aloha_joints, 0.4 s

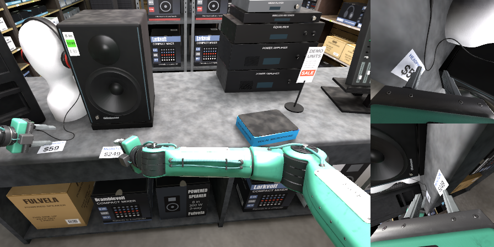R joints 69 13 -90 93 12 -43 -23, 661 173 61, 68 61 -41, -29 -28 -91, 50. L joints 39 38 -6 68 -105 68 42, 774 465 49, 65 -50 -57, 47 -33 82, 50. Torso joints 556. Camera 142 -5 561, 79 -7 -61, -9 -100 0
[0.672, 0.668, -0.112, 1.178, -1.829, 1.185, 0.740, 0.46, 1.208, 0.221, -1.569, 1.623, 0.202, -0.742, -0.406, 0.46, 0.556]

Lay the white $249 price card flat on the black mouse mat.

[0.670, 0.669, -0.112, 1.180, -1.833, 1.183, 0.742, 0.46, 1.221, 0.173, -1.585, 1.584, 0.208, -0.755, -0.390, 0.46, 0.557]
